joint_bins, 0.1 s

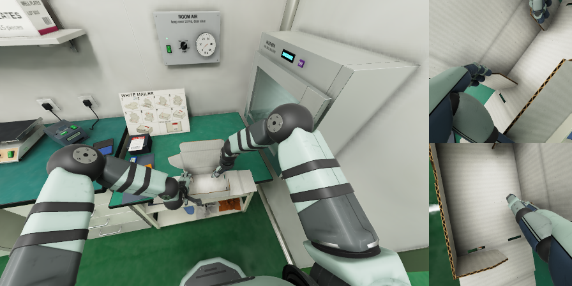R joints 117 2 20 93 18 -19 -29, 476 -128 854, -46 -25 -85, 75 41 -53, 25, tips 47 87 63, 24 122 79, 4 127 87, -15 120 84. L joints 104 10 42 113 39 47 -6, 476 58 838, 12 -2 -99, -98 16 -12, 81, tips 13 31 89, 19 -107 92, 2 -110 91, -10 -111 88. Torso joints 757. Base. Camera 133 -14 1492, 69 -12 -71, -17 -99 0

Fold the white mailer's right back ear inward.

128 127 129 129 129 130 132 79 128 128 128 128 128 128 128 129 127 128 128 128 128 128 128 128 128 128 128 255 128 128 128 128 128 127 129 127 128 128 128 128 128 128 128 128
